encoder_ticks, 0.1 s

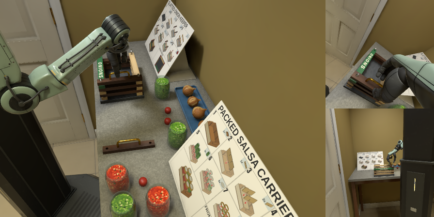R joints -57 -3 120 34 -98 -57, 178 375 163, 1 1 -100, -57 82 1, 36, tips 19 29 148, 31 83 150, 8 83 150, -13 49 79. Torso joints 828. Base. Camera 674 -303 711, -28 68 -68, 91 40 2
1399,2009,3412,2436,934,1397,36,19,29,148,31,83,150,8,83,150,-13,49,79,828,0,0,2048

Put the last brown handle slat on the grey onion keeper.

1418,1990,3473,2397,952,1503,35,19,28,148,31,83,150,8,83,150,-13,49,79,828,0,0,2048
